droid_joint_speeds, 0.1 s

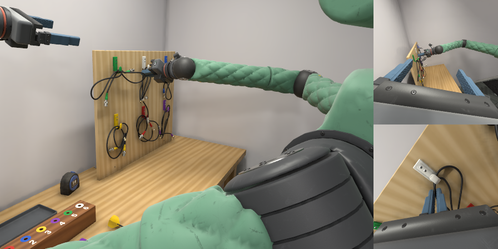R joints 97 49 -90 105 -156 48 109, 972 -197 398, 97 17 -19, 4 -83 -56, 6. L joints 54 40 -8 110 -65 71 -40, 709 244 538, 18 -98 -7, -94 -15 -31, 110. Torso joints 583. Base. Camera -21 514 522, 69 -67 -27, -69 -72 5

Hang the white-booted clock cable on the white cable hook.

[-0.01, 0.03, 0.01, 0.00, 0.00, -0.03, -0.02, 0.82, 0.00, 0.00, 0.00, 0.00, 0.00, 0.00, 0.00, 0.00, 0.000, 0.000, 0.000, 0.00]
